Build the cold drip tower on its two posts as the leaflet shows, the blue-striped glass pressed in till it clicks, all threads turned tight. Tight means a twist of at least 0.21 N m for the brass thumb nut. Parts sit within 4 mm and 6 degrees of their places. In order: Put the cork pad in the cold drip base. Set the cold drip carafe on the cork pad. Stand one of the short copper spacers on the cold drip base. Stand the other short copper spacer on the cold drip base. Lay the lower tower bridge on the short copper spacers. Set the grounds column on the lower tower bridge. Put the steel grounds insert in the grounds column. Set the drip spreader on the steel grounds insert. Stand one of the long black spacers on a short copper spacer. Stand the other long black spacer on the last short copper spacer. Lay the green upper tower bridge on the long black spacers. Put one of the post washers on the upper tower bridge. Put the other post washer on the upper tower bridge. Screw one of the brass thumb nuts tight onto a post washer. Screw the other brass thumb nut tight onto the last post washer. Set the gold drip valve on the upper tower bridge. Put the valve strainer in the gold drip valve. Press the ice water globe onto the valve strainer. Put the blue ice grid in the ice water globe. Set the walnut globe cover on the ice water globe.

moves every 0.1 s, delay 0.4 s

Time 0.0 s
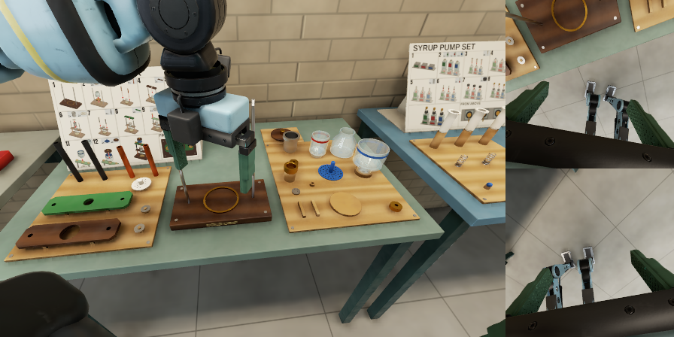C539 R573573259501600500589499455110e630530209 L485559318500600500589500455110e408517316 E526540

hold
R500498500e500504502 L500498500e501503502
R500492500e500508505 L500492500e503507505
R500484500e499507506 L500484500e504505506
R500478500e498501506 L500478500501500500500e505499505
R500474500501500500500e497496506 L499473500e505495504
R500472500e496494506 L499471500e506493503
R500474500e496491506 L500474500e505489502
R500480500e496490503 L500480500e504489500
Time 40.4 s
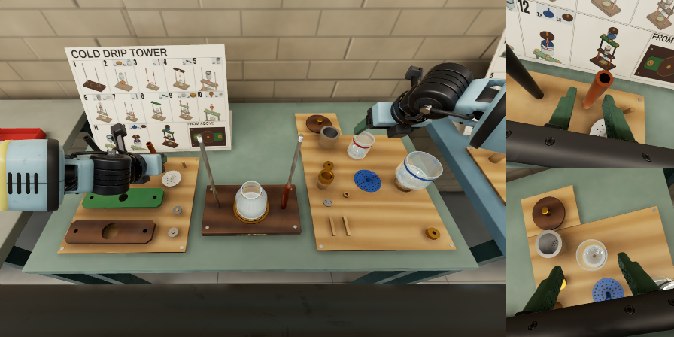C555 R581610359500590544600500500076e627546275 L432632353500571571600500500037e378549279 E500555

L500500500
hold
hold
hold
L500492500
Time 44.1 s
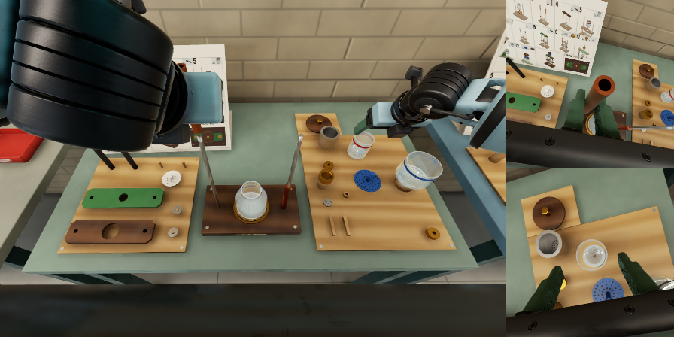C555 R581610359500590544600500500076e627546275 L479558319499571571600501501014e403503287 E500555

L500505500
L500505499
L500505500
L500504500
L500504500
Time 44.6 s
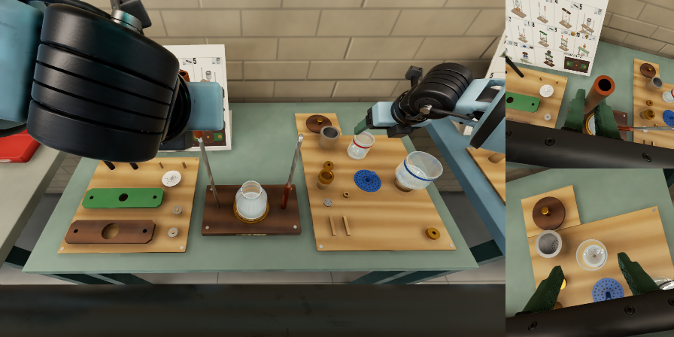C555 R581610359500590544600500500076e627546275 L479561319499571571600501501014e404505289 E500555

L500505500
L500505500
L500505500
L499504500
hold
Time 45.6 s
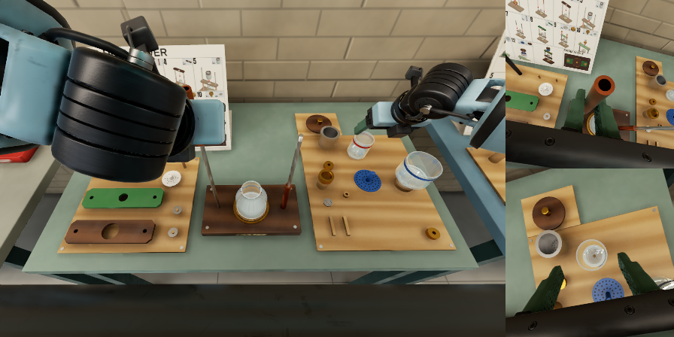C555 R581610359500590544600500500076e627546275 L479566319499571571600501500014e404507290 E500555

L500545500
L500550501
L500551501
L499551500
L499552500
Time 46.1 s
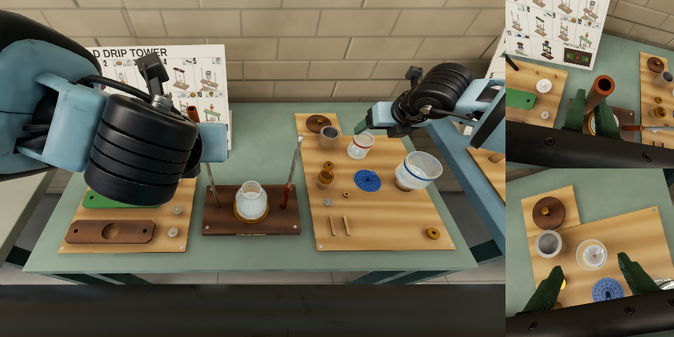C555 R581610359500590544600500500076e627546275 L479580319499571570600501500015e406516295 E500555

L499551500
L499551501
L499548501
L499544500
L499534501
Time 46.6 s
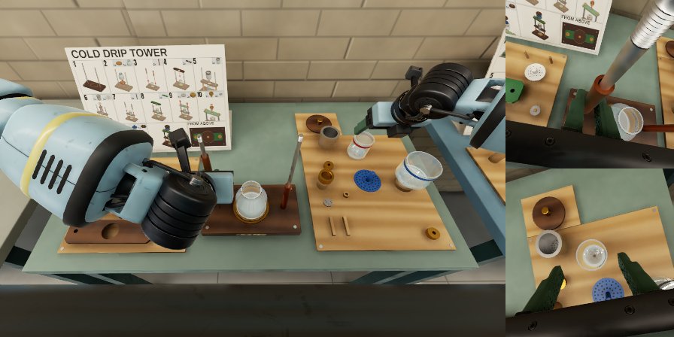C555 R581610359500590544600500500076e627546275 L479608319499571571600501500015e410538300 E500555

L499522501
L499510500
L499503500
hold
L499500501
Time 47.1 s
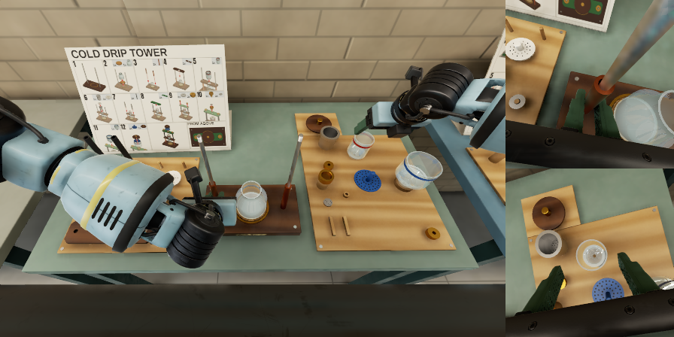C555 R581610359500590544600500500076e627546275 L479629319500571571600500500014e412554299 E500555

L499500501500500500528e503496501
Le503497501
hold
hold
hold
L500494495
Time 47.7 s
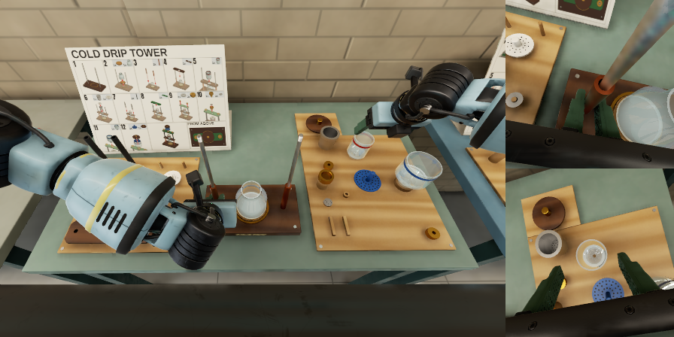C555 R581610359500590545600500500076e627546275 L479630320500570571600501500026e413553300 E500555

L500486486
L496480478496505505500
L488476473490514513500e492466501
L476478474486522518500e480452496
L464483477484526520500e465453486
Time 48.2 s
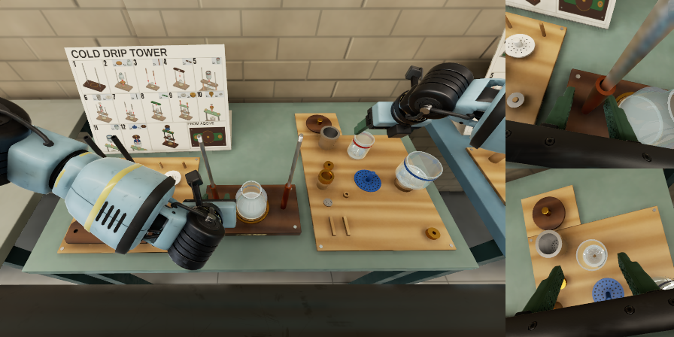C555 R581610359500590544600500500076e627546275 L478628318500571571600500500042e413553299 E500555

L457489483484527518500e450466474
L456493489484527516500e448470468
L456496493484527514500e457466466
L458497496485527512500
L460497497486527510500
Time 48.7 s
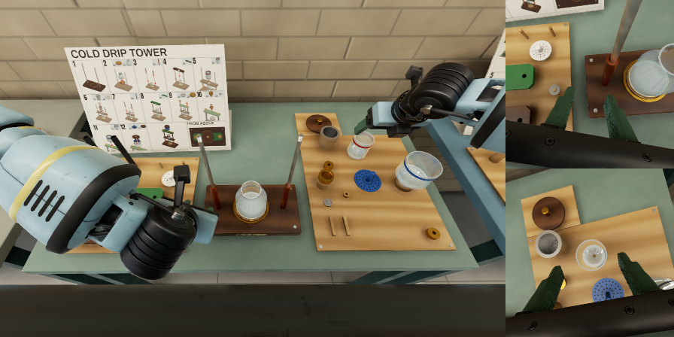C555 R581610359500590545600500500076e627546275 L466617305500584554590523464042e397533294 E500555

L463498497487525508500
L465498497488524506500
L466498498488523506500e476498471
L466498499488523505500e474510471
L465498498488524504500e478512473
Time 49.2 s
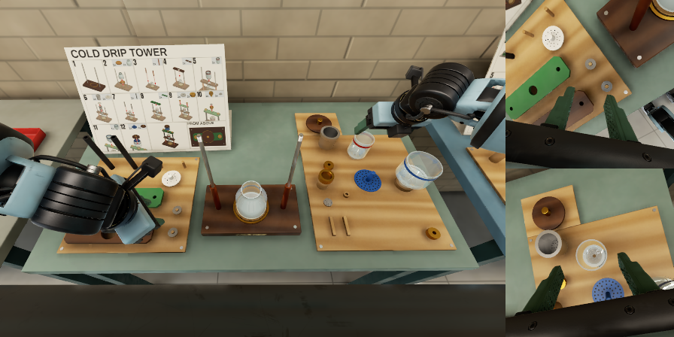C555 R581610359500590545600500500076e627545275 L442615302500596529554524420042e378517275 E500555

L469498498490522502500e483512477
L476499498492518501500e487515483
L485499500495511501500e493510491
L493501500
hold
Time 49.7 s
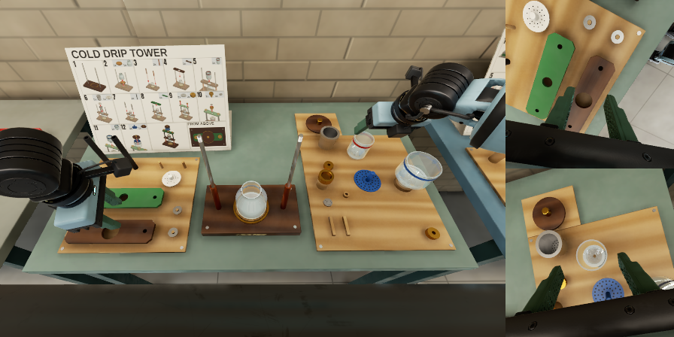C555 R581610359500590544600500500076e627546275 L422614301500600505510505401042e366521259 E500555

hold
L501500500500501500538
hold
hold
hold
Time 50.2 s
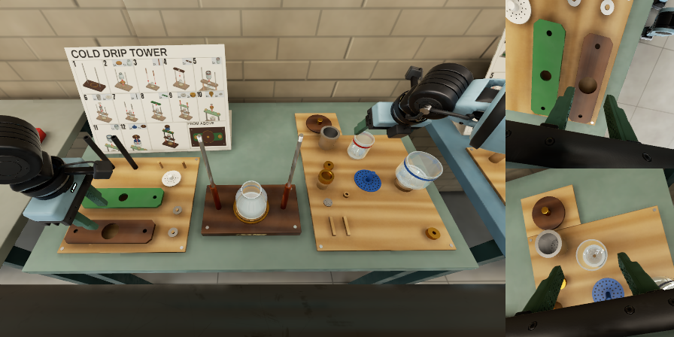C555 R581610359500590545600500500076e627546275 L418614301500600500500500400042e364524257 E500555

hold
hold
hold
L499507500e500507502
L498519500499499501500e499517505
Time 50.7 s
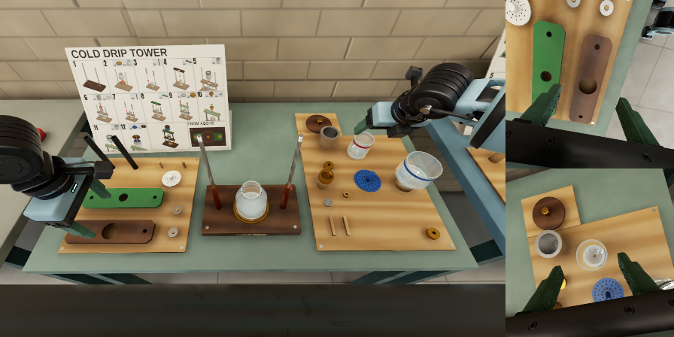C555 R581610359500590544600500500076e627546275 L418614301500600500499500400080e364524257 E500555

L498530500e500522508
Re501504499 L498535500499500501500e501526509
L499533501e501525507
Re499497501 L498530500500500501500e501524505
L498526499e501524502
L499520500e500517500
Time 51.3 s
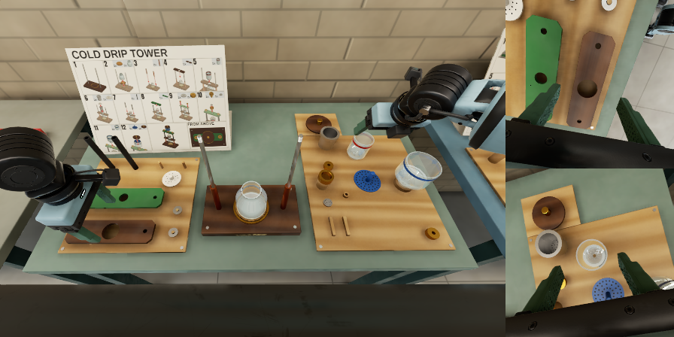C555 R581610359500590544600500500076e627546275 L418623300499600499500499400080e364532260 E500555

L499514500e500511500
hold
hold
hold
L500501500
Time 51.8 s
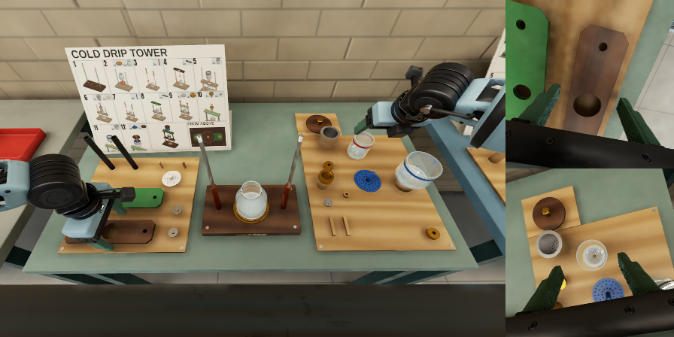C555 R581610359500590544600500500076e627545275 L418638300498600498500498400080e365543262 E500555

L502502500501500499500
L503503499502500499500e499505497
Le498505496
L501500500
hold
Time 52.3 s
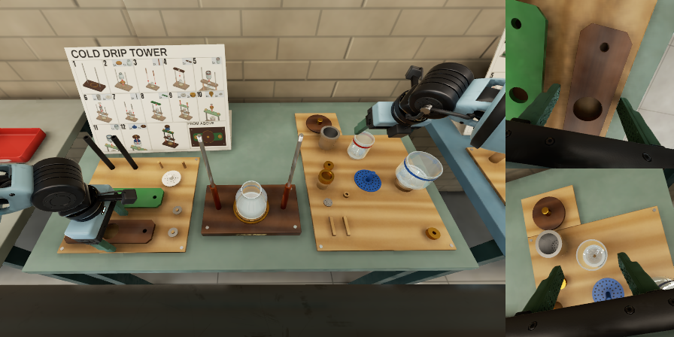C555 R581610359500590544600500500076e627545275 L418639300499600499499499400080e365543261 E500555

hold
L500500500500500500460
L500500500500500500460
L500500500500500500460
L500500500500500500460
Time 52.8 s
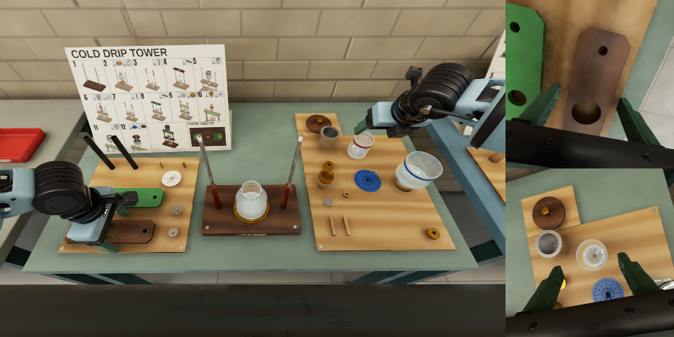C555 R581610359500590544600500500076e627545275 L418639300499600500499500400080e364544261 E500555

L500500500500500500490
L500500500500500500490
L500498500500500500490
L500487500
L503474500
L511463499
